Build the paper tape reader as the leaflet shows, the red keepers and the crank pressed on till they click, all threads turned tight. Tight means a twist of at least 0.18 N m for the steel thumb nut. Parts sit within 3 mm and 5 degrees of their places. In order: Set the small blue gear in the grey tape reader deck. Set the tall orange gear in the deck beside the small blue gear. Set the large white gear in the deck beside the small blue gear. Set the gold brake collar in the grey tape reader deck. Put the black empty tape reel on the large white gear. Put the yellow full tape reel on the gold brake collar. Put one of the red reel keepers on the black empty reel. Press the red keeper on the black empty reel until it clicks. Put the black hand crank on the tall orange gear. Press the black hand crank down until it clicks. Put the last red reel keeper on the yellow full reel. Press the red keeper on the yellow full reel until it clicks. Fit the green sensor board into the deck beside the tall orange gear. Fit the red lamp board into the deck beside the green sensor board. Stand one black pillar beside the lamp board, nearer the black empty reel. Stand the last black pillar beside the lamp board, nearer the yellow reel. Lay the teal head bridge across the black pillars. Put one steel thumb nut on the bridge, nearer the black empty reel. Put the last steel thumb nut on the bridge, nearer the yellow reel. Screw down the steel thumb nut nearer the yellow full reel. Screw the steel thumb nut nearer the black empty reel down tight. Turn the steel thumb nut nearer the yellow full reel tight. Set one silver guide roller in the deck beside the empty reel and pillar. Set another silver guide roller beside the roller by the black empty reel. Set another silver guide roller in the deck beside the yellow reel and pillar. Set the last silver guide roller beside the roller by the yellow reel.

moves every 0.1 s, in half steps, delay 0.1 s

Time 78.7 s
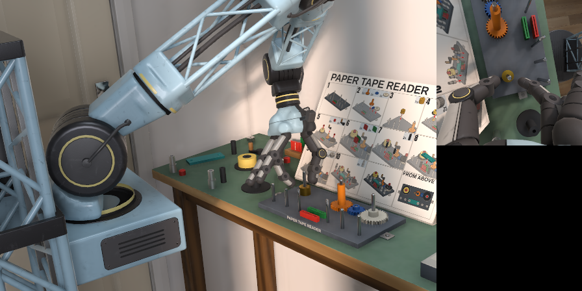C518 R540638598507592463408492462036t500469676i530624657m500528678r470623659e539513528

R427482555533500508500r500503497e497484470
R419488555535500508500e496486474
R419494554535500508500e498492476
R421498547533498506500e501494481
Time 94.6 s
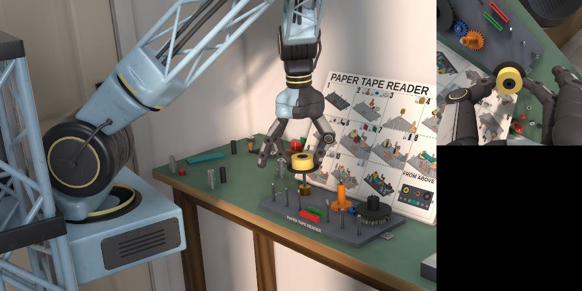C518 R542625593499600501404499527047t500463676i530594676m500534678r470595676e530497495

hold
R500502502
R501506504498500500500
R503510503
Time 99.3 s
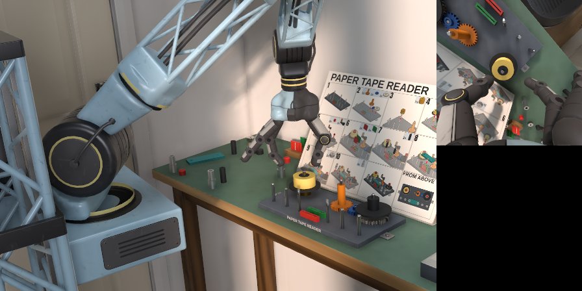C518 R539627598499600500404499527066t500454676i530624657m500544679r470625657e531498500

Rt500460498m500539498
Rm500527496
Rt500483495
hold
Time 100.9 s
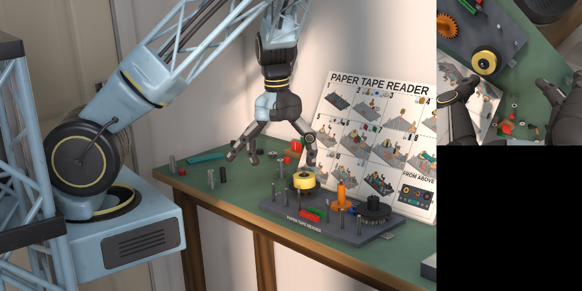C518 R529629605499600500404499527115t500427676i530624657m500565678r470625657e531498509

R465506523500498500500t500508500m500489501
R465506523500496500500t500509500m500488500
R465506525500494500500t500509499m500489496
R466506527500492500500t500509500m500489491e505510528
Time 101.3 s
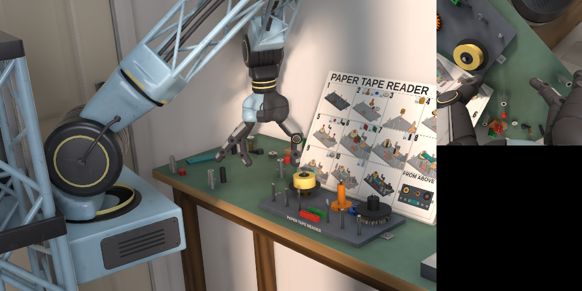C518 R522630610500600500403500526094t500435676i530624657m500552679r470625657e530497515

R467508525500492500500t500509500m500489487
R467508525500494500500t500509500m500490485
R465506525500494500500t500509499m500490490
R465506525500492500500t500510495m500490495
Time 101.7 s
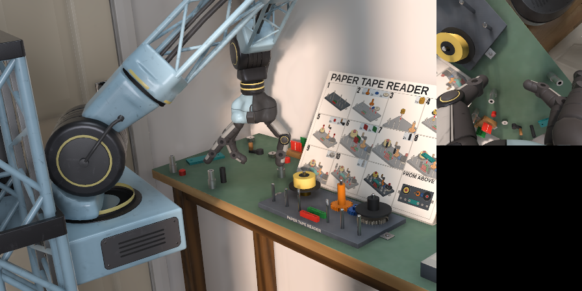C518 R515632616500600499402500521069t500445676i530624657m500537665r470625657e530499521

R467508525500492500500t500511490m500495499
R467508525502494500500t500511486m500496500
R465506525502494500500t500511486m500497500
R465506523500492502500t500510491
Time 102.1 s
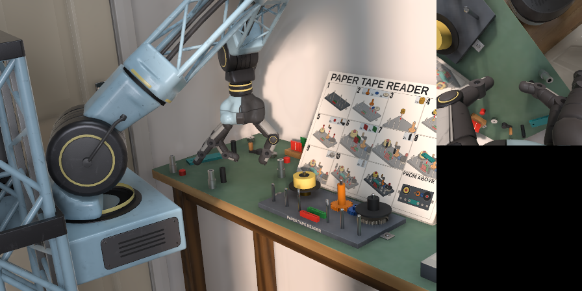C518 R508633621500600499401500516047t500458667i530624657m500529660r470625657e529500528

R467508525500492502500t500508495e501514529
R467508525500494500500t500506499e502514531
R467508525500494500500t500494504m500498499
R465506525500494500500t500499501i500497503m500495498r500497503
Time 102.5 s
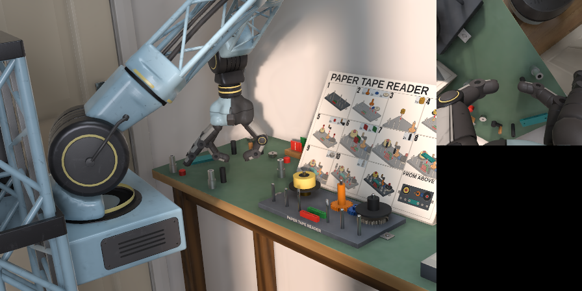C518 R501635626500600500401500511034t500469657i530624657m500526660r470625657e529502535

R467508525500494500500t500504500i500501500m500499500r500501500
R467506525502492500500t500506498m500501500
R467508525502492500500r500501499
R467508525500494500500
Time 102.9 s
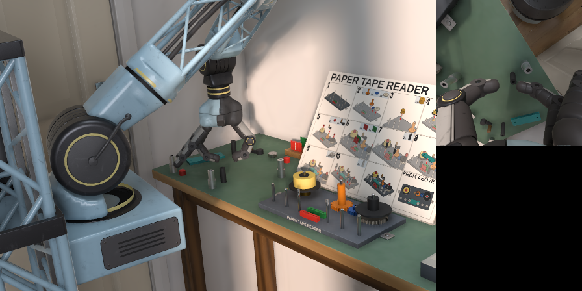C518 R494637632500600500400500506031t500470658i530625657m500524660r470624657e528504542

R465508525500494500500
R465508525500494500500
R465506523500494500500r500502498e494514533
R465506525e493514531
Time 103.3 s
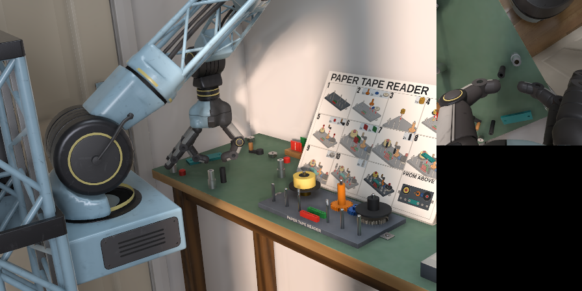C518 R487638637500600500400500502031t500472658i530624658m500525660r470623658e526506549

R467508525e489512532
R465508525e488510534
R465508525e488510534
R467508525e487510532
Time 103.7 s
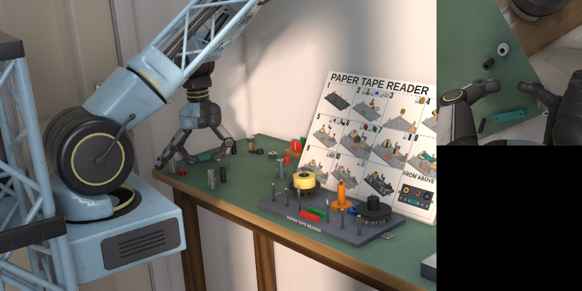C518 R480640642500600499400500500030t500472658i530624658m500525660r470623659e524508556

R467508525e486510533
R467508523e486510533
R467508523e486510533
R467508525e485510531
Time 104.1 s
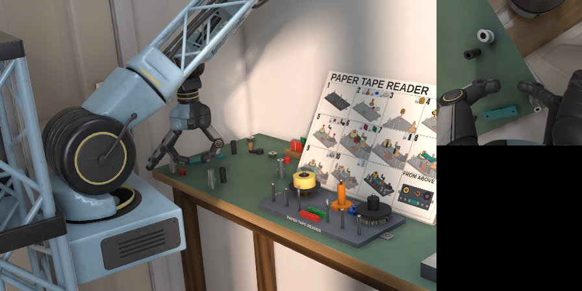C518 R473642647500600499400500500030t500472658i530624658m500525660r470623659e521511563

R467508525e485510531
R470508520e486510526
R473506517e487508524
R479506516e490508519
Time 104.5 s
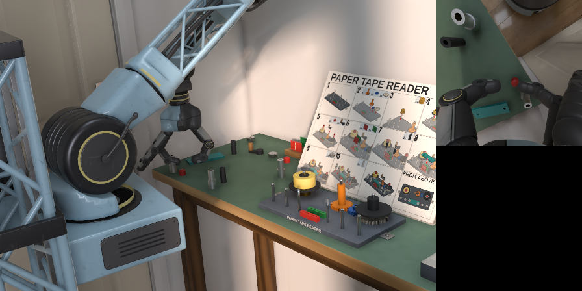C518 R467643652500600499400500500030t500472658i530624658m500525660r470623659e517513569

R486508510e493506514
R493512504e498508509
R498508500
hold
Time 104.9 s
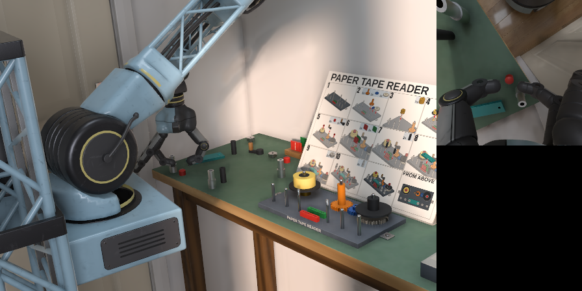C518 R463645654500600499400500500030t500472658i530624658m500525660r470623659e516514573

hold
R500500498
R500502500
R500514502502498500500
R500526502
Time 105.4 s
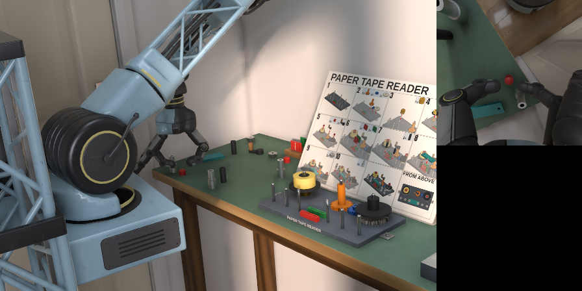C518 R463646654500600499400500500030t500472658i530624658m500525660r470623659e516515573

R499532502
R500526500
hold
R501504498
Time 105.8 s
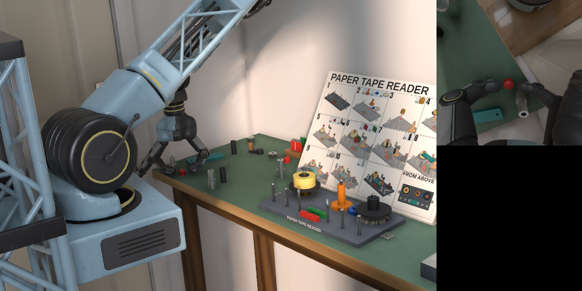C518 R463651655500600500400500499030t500472658i530624658m500525660r470623659e516517575

hold
Rt500503500m500497500r500502498
Rt500505500m500496500
Rm500496500
Rt500504500m500496500
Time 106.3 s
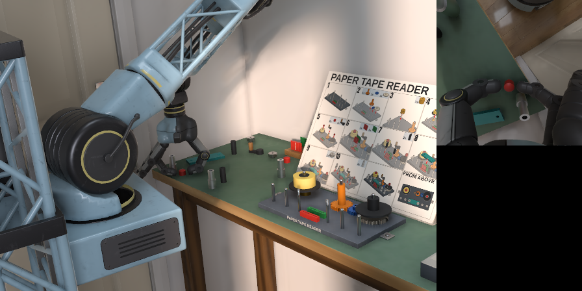C518 R464652654500600500400500499027t500474658i530624658m500524660r470622659e516518575

Rt500503500m500496500
Rt500503500m500496500
Rt500503500m500496500
Rt500499500m500500501
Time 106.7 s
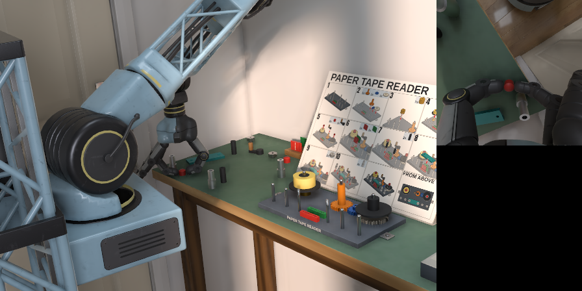C518 R463652654500600500400500499017t500478658i530624658m500519660r470622660e516518575

Rt500500499i500499500m500497499r500501499
Ri500496504m500497498r500497502
Rt500503499i500494505m500496498r500495504
R500500500i500495504r500496503
Ri500496503r500499501
